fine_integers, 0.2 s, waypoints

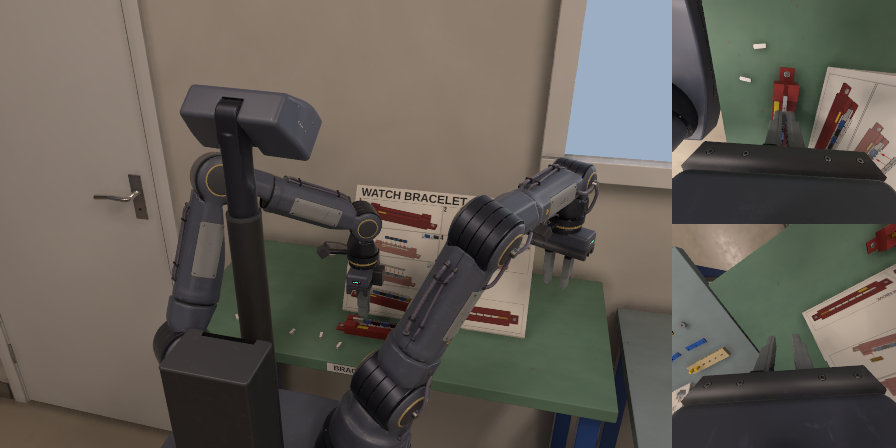R 383 -473 180, 0 0 -100, 41 91 0, 23. L 348 -80 61, 0 0 -100, 100 0 0, 5. Base. Camera -766 -379 887, 84 27 -47, 29 -96 -3
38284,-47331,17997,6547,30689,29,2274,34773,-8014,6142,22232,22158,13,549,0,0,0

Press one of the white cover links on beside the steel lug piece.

38270,-47328,18008,6547,30688,26,2274,34787,-7986,5910,22197,22164,-5,24,-2,-3,-1
